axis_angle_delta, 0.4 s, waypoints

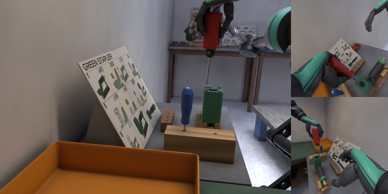R 422 -221 1094, -1 63 -78, 88 37 29, 74, tips 15 2 124, 21 91 126, 4 91 126, -13 92 121, -27 90 109. L 488 51 1136, 11 -10 -99, -79 60 -15, 36, tips 16 -19 124, 22 -70 125, 4 -69 126, -13 -61 120, -28 -66 110. Base. Camera 805 917 1186, -13 -95 -27, -99 13 2

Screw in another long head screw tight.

right position: 0.0 0.0 0.0; gripper: 7.4; thumb: 0.0 0.0 0.0; index: 0.0 0.0 0.0; middle: 0.0 0.0 0.0; ring: 0.0 0.0 0.0; little: -0.1 0.3 -0.1
left position: 0.1 0.5 0.0; rotation: 0.00 0.00 -1.00 5.7; gripper: 2.1; thumb: 0.4 -4.3 -1.7; index: -0.1 1.9 -0.6; middle: 0.1 1.8 -0.7; ring: 0.0 0.1 0.0; little: 0.0 0.0 0.0
